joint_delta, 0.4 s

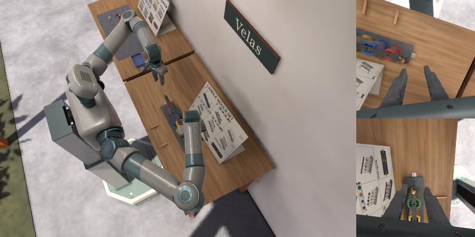R joints 119 62 -106 130 106 -89 -14, 443 -309 1117, 0 0 -100, -98 17 0, 40. L joints 97 35 -79 128 104 -98 -60, 445 125 1118, -1 -1 -100, -43 90 0, 40. Torso joints 753. Base. Camera 227 -739 2335, 15 43 -89, 89 -44 -6

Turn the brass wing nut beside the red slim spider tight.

done
